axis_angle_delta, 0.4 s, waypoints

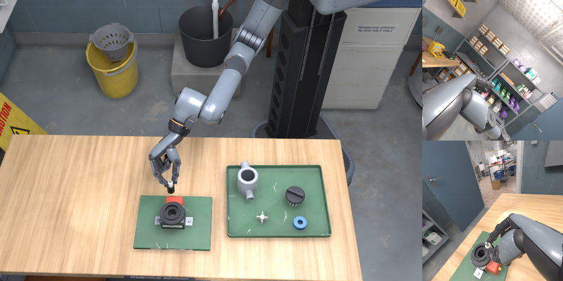R 368 -697 155, 70 -3 -71, -19 -97 -15, 0, tips 16 35 123, 24 58 124, 6 45 64, -14 43 56. L 563 22 496, 25 -96 -12, -97 -25 -2, 96, tips 17 13 122, 29 -106 123, 6 -107 125, -18 -107 121. Base. Camera 1009 -779 1222, -55 18 -81, 34 94 -2

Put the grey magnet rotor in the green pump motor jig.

right position: 3.9 -1.8 -1.7; rotation: 0.62 -0.79 0.03 4.7; thumb: 0.4 1.1 -0.3; index: -0.1 -1.1 -0.4; ring: 0.0 0.0 0.0
left position: 0.0 0.0 0.0; rotation: -0.21 -0.98 0.00 0.1; middle: 0.0 0.0 0.0
base: 0.0 0.0 0.0
